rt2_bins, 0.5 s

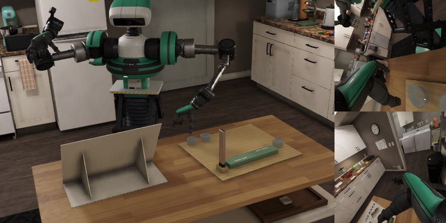R 557 -233 541, 68 51 -53, 59 -80 -2, 96, tips 15 -12 123, 21 106 124, 4 106 125, -13 107 122, -28 104 102. L 331 317 92, 36 -15 -92, 31 95 -3, 54, tips 15 1 125, 15 -94 126, 6 -43 74, -10 -40 66, -21 -39 59. Base. Camera 2175 525 983, -91 -14 -39, -13 99 -4

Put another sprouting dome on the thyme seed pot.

0 128 128 128 128 128 128 0 128 128 128 128 128 128 128 128 128 128 128 128 128 128 128 123 163 117 128 129 125 110 128 128 128 128 128 128 128 128 128 128 128 128 128 128 128 128 128 128
